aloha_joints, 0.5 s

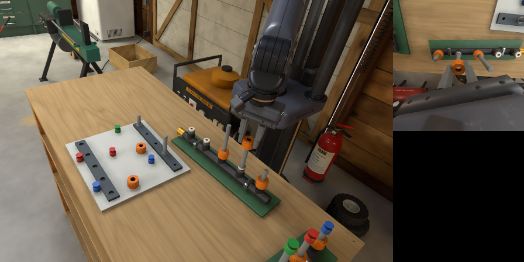R joints -33 38 78 0 65 -169, 470 270 162, -1 0 -100, 37 -93 0, 29. Torso joints 520. Base. Camera 928 588 577, -53 -60 -60, -79 60 10
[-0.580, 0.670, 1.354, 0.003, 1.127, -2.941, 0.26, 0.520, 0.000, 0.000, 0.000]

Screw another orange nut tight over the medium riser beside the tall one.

[-0.583, 0.706, 1.384, -0.002, 1.053, -2.936, 0.00, 0.521, 0.000, 0.000, 0.000]
